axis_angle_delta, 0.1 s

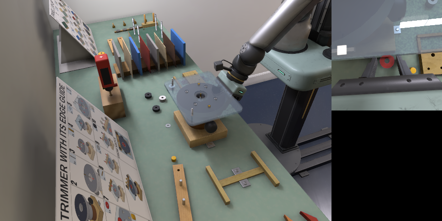R 459 177 22, 52 0 -86, 0 -100 0, 47. Base. Camera 837 805 641, -22 -72 -66, -94 33 -5

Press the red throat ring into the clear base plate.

position: 0.3 0.0 -0.5; rotation: 0.66 -0.75 0.06 0.1
base: 0.0 0.0 0.0
